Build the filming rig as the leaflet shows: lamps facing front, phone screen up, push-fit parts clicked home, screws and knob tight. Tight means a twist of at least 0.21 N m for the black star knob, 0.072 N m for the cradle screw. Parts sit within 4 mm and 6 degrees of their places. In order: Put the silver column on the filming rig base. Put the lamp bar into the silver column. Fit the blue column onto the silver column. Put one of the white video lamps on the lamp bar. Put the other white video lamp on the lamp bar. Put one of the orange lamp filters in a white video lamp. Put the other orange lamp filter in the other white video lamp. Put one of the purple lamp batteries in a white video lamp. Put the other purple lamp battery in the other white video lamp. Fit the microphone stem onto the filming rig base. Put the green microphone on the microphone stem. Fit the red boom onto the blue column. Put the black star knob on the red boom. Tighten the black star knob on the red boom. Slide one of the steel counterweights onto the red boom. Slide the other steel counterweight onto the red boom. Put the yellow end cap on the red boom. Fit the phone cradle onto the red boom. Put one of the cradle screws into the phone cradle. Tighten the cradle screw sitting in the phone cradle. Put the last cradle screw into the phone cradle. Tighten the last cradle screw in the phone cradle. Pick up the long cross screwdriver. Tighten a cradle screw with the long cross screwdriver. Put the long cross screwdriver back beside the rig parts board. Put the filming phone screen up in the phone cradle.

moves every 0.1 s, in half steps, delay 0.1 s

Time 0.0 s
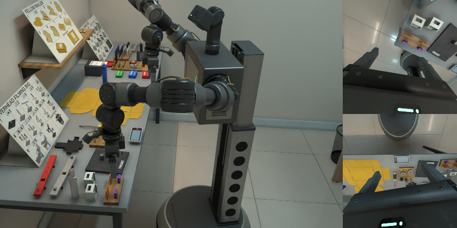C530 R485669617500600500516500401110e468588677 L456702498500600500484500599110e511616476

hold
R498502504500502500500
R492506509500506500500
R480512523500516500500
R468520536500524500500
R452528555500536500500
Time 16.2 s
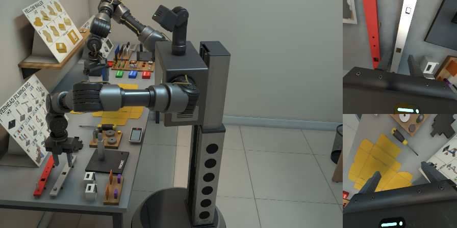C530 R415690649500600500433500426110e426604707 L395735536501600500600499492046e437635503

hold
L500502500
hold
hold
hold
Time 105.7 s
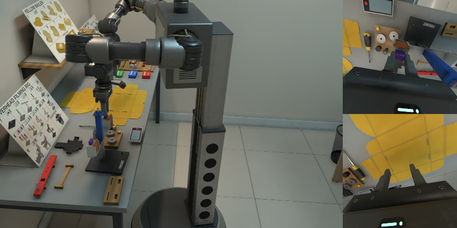C530 R427705701500600500520500598053e446606751 L434701590500600500487500401025e426605537

L500520500
L500512500
hold
L502502499
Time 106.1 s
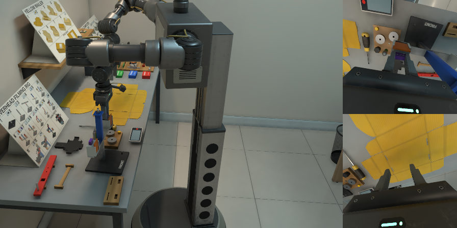C530 R427705701500600500520500598053e446606751 L434704590500600500487500401025e426607537

hold
hold
hold
L502500499500500500514
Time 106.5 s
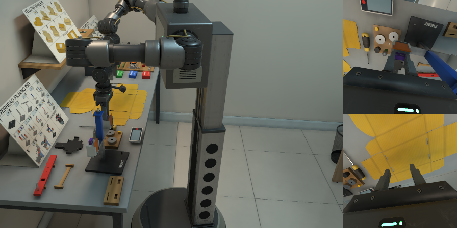C530 R427705702500600500520500598053e446606751 L434704590500600500487500401025e426607537

hold
hold
L500500500
hold
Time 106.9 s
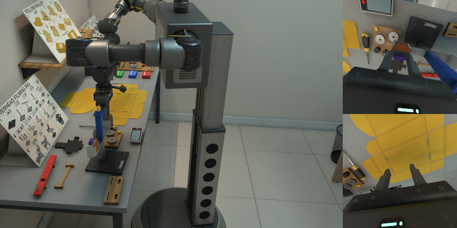C530 R427705701500600500520500598053e446606751 L434704590500600500487500401039e426607537

hold
L500490500
L500480500
L496468501
L489466502
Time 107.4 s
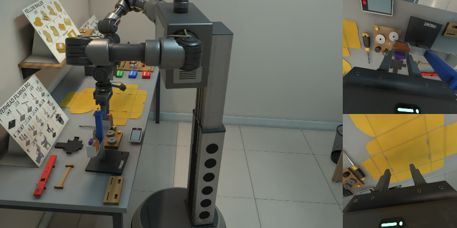C530 R427705701500600500520500598053e446606751 L434701590500600500487500401039e426605537

L473484505
L461514510500500500491
L451550516e494530521
L448574519500498500500
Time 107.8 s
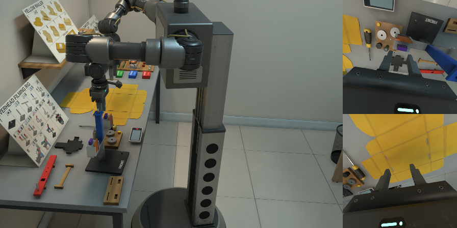C530 R427705701500600500521500598053e446606751 L427702592501600500487500401038e426605538

L449584521
L456584520
L466570513
L481554509
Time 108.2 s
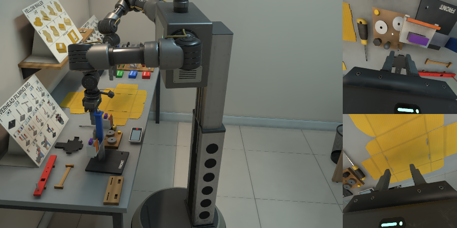C530 R427705702500600500521500598053e446606751 L418718596501600499488500401030e426616545

L491534502
L497520503
hold
hold
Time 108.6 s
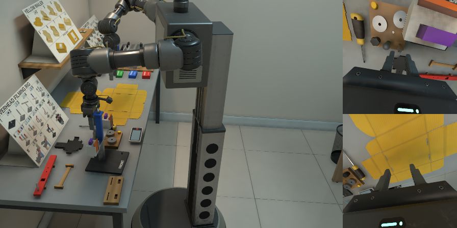C530 R427705701500600500520500598053e446606751 L417723596500600500488500401030e426620546

hold
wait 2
L500506497
L502514499
L502528499
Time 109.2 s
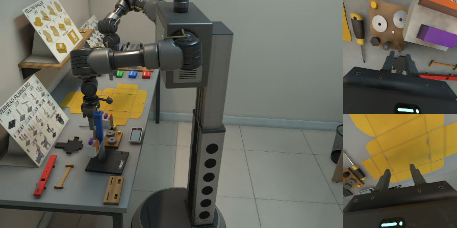C530 R427705701500600500520500598053e446606751 L417724596500600500488500401030e427621546

L500538500
L500544500
L500540500
L502530499
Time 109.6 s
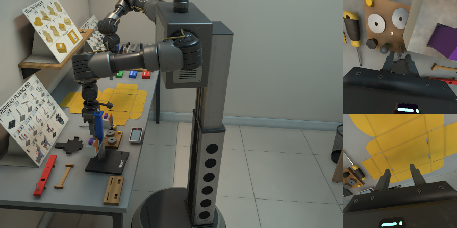C530 R427705701500600500520500598053e446606751 L417732596500600500488500401030e428627547

L500520500
L501510502
hold
hold
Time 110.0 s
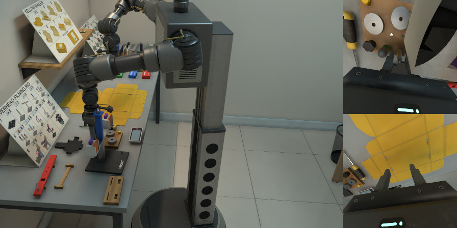C530 R427705701500600500520500598053e446606751 L417734596500600500488500401030e428629548

L500500500500500500470
hold
hold
hold
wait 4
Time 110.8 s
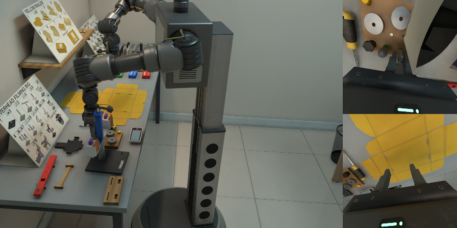C530 R427705701500600500520500598053e446606751 L417734596500600500488500401011e428629548

hold
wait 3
L500490500
L500478497500498500500
L498456491501490502500
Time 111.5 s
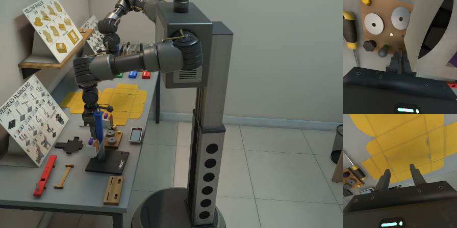C530 R427705701500600500520500598053e446606751 L417733596500600500489500401011e428628547

L498438483500476500500
L494414468500454500500e491442453
L494400457500436500500e493436443
L492388448500422500500e498432428
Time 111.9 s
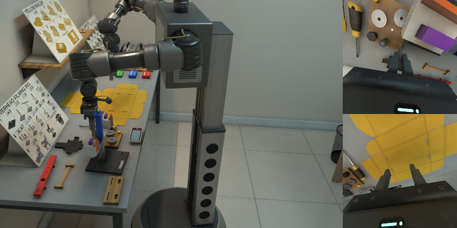C530 R427705702500600500520500598053e446606751 L416718591499600500515500401011e426618539

Re499502498 L498388446500418497500e503430431
L511392445500418497500e507416435
L533402450499422498500e511406448
L564426458499430498500e513418454
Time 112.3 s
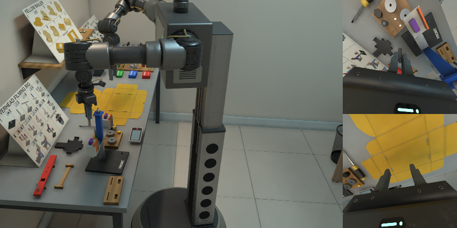C530 R427705701500600500520500598053e447607751 L418697581499600500564501423011e427602526

L590450469499440498500e512446468
L614484478500452497500e507484481
L624512485500458497500
L614544491500456497500
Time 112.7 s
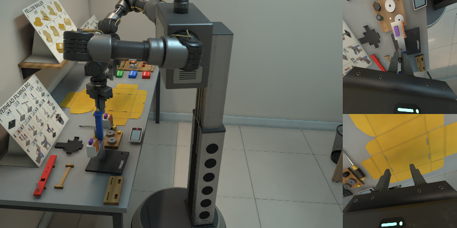C530 R427705701500600500520500598053e447607751 L437692576499600500587501450011e429597522

L591572498499450498500
L558598503499442498500
L531616505500436500500
L512618505500438500500
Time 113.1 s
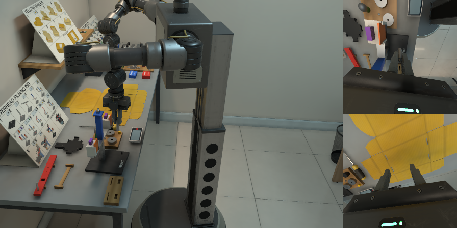C530 R427705702500600500520500598053e447607751 L450709576500600500599500485011e428615526

L505604503500448500500e513594502
L503580503501464502500e513568499
L501558502501478502500e511548498
L500534500501490502500e507528496
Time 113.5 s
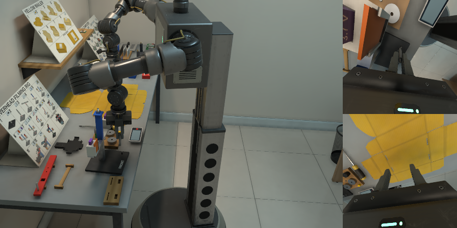C530 R427705701500600500520500598053e446607751 L451726577500600500599500512011e430630526

L500518500500496500500
L500506500
hold
hold
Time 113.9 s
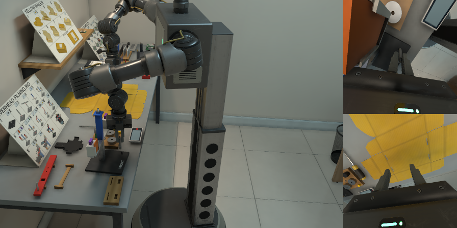C530 R427705701500600500520500598053e447607751 L451728577500600500599500514011e430632526

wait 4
L505506496
L509510492
L509516492
L506516495
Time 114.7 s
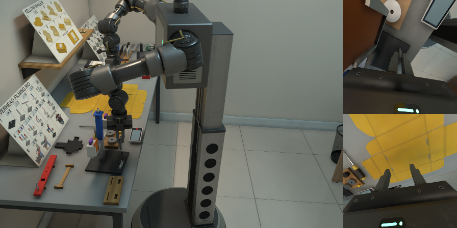C530 R427705702500600500520500598053e447607751 L452730576500600500599500514011e431633525

L503514497
L502512499
L500510500
L500508500
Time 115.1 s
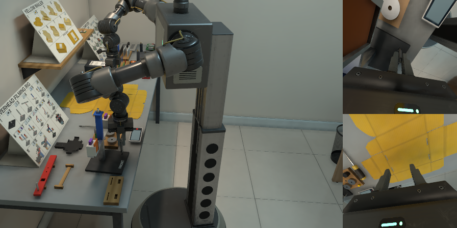C530 R427705701500600500520500598053e447607751 L453732575500600500599500514011e432635525

hold
hold
hold
L500506500
L500512500
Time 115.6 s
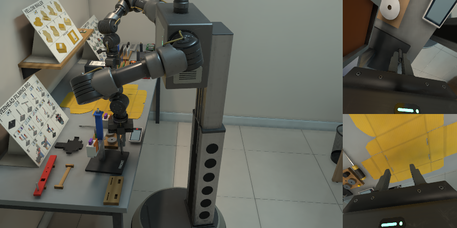C530 R427705701500600500520500598053e447607751 L453733575500600500599500514011e432636525

L500518500
L500520500
L500518500
L500520500
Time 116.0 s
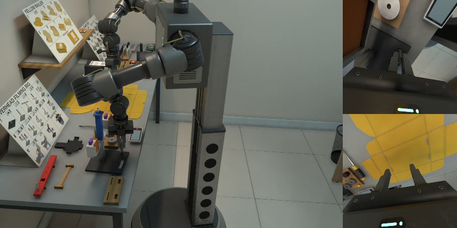C530 R427705701500600500520500598053e447607751 L453735575500600500599500514011e433638525

hold
L500518500
hold
hold
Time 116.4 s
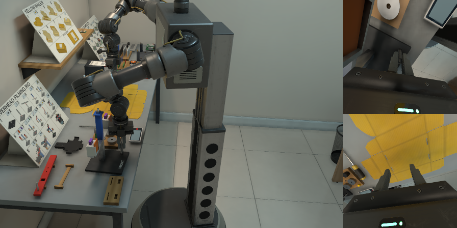C530 R427705702500600500520500598053e447607751 L453736575500600500599500514011e433638525

L500510500
L500506500
L500500500
L500496500
hold
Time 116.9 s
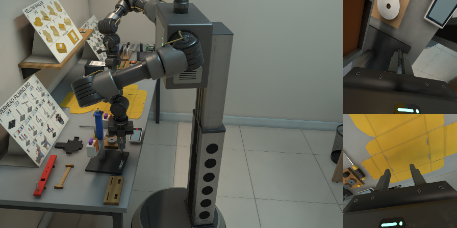C530 R427705701500600500520500598053e447607751 L453736575500600500599500514011e433638525

hold
L500498500
L500500500500500500516
hold
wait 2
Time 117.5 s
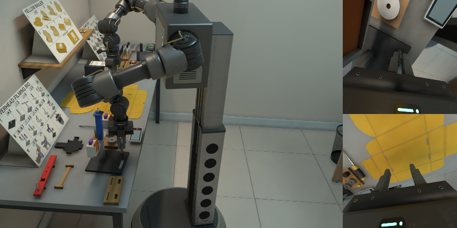C530 R427705701500600500521500598053e447607751 L453736575500600500599500514020e433638525

hold
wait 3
L502492499
L502478499
L500458500
